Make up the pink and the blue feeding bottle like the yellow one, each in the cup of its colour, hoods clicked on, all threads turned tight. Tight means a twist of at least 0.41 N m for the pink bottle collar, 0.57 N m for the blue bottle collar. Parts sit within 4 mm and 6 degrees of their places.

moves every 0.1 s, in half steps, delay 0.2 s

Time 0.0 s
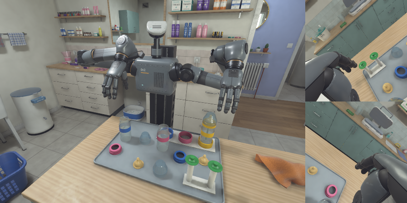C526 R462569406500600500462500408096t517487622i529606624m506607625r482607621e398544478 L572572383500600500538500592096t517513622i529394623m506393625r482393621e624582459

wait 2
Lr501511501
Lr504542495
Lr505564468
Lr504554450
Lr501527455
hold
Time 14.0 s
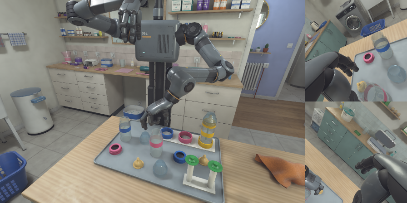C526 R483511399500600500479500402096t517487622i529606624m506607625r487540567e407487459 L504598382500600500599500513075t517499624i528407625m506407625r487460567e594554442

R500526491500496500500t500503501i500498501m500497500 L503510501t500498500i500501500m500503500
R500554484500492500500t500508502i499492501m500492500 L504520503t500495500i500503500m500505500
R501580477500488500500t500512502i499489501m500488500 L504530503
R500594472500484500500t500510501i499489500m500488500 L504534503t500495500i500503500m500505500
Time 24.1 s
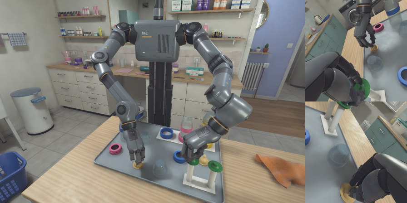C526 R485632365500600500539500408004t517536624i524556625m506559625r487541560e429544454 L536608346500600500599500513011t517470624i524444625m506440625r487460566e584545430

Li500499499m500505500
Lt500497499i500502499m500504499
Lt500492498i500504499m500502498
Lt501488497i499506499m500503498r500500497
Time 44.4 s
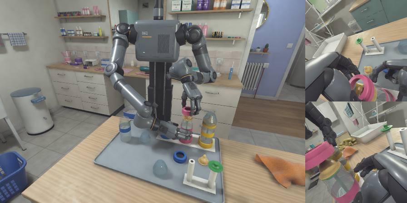C526 R541623404576544549554500416078t517499624i528593625m506594625r487540566e444562463 L546596406500600500462500592056t518495624i526422625m506422624r486457556e595575491

R514508508t500504500i500495500m500495500 L500532500e508496507
R507504505t500504500i500495500m500495500 L500524500
Ri500495500m500495500 L500516500
Rt500503500i500495500m500495500 L498512501
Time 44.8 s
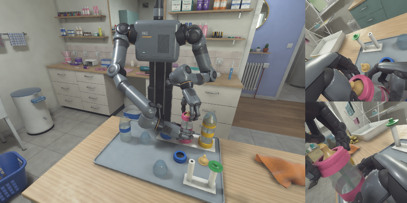C526 R544625406576544549554500416067t517504624i527587625m506588625r487540566e447563464 L546603406500600500461500592056t517495624i526422625m506423624r486457556e597575493

Rt500504500i500495500m500495500
Ri500500499m500500499
Rt500504500i500501500m500501500
Rt500504500m500501500
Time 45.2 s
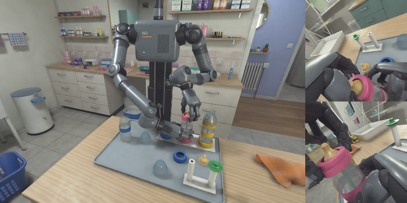C526 R544625406576544549554500416060t517508624i527584625m506584625r487540566e447563464 L546603406500600499461501592056t517495624i526423625m506423624r486457556e597575493

hold
Rt500501500i500497500m500498500
Rt500505500i500495500m500496500r500500498
Rt500509499i499493500m500494499r500500497
Rt500510499
R499500498t500511499i500494500m500494499r500500497 Lt502488500i500503500m500505500
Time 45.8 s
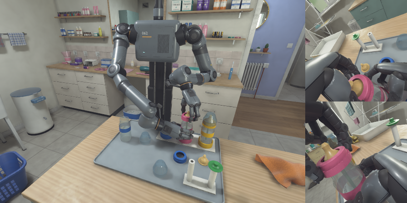C526 R544625406576544549554500416058t517510624i527584625m506585625r487541566e447563464 L546603406500600499461501592056t517495624i526423625m506423624r486457556e597575493

R498500497r500500497
hold
Rr500500497
hold
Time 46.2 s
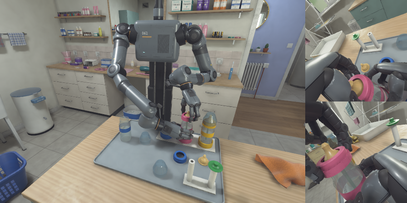C526 R544625406576544549554500416057t517511624i527583625m506584625r487541562e447563464 L546603406500600499461501592056t518495624i526422625m506423624r486457556e597575493

hold
Rt501510499r500501497 L502504499
L503502496
L502504495
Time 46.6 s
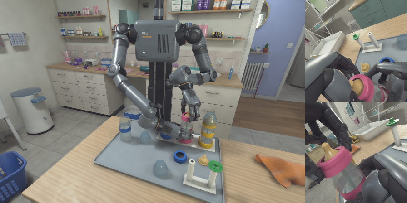C526 R544625406576544549554500416057t517510624i527583625m506584625r487541559e447563464 L546603406500600499461501592056t518495624i526422625m506422624r486457556e597575493

L502506495
Rr500501499 L501508497
L501512497
L502512499t499488500
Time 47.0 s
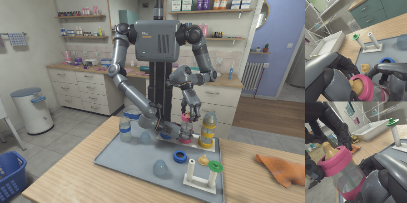C526 R544625406576544549554500416057t517511623i527583625m506584625r487542557e447563464 L546603405500600500461500592056t518495624i526422625m506423624r486457556e597575493

L500512500
hold
hold
hold
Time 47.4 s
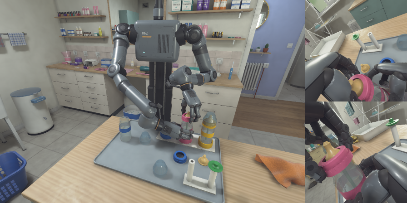C526 R544625406576544549554501416057t517511623i527584625m506584625r486542556e447563464 L546603405500600499461501592056t517495624i526422625m506423624r486457556e596575493

hold
Rt501514499i499491499m500492499r500500501 L500504500500546500500t501483499i500506499m500508498r500501501
Rt502528496i499485498m500485497r500500502 L498504501500590500500t502469496i499513497m500514496r500501502
Rt504542489i498477496m500478494 L500502500500610500500t503454490i499520495m500521493e614412495
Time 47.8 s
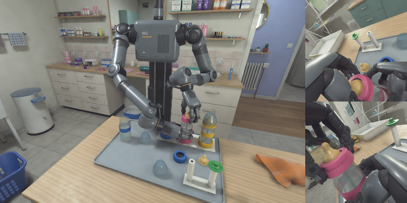C526 R544625406576544549554500416057t517511623i527583625m506584625r486542556e447563464 L546604405500600500464500593056t517495624i526422625m506422624r486457556e600573493

Rt504544488i498477496m500478494r500500501 L500502500501612502500t503454489i499521495m500522492r500499500
Rt504545487i498475496m500476494r500500499 L498504501501612502500t503453488i498523495m500524492
Rm500477494 L497504502501610502500
Rt504545486 L499504503501606502500r500500499
